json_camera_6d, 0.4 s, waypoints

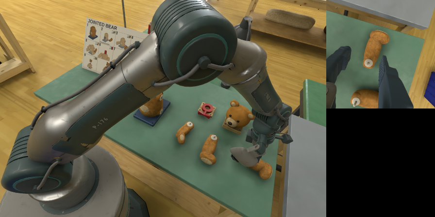R 353 192 653, 16 74 65, -52 62 -59, 71. Base. Camera 1551, 6 -65 -75
{"arm": {"position": [0.353, 0.192, 0.653], "rotation": [0.841, 0.240, -0.485, -0.517, 0.625, -0.585], "gripper": 0.071}, "base": [0.000, 0.000, 0.000]}

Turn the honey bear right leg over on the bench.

{"arm": {"position": [0.352, 0.203, 0.665], "rotation": [0.841, 0.241, -0.485, -0.517, 0.625, -0.585], "gripper": 0.071}, "base": [0.000, -0.001, 0.000]}
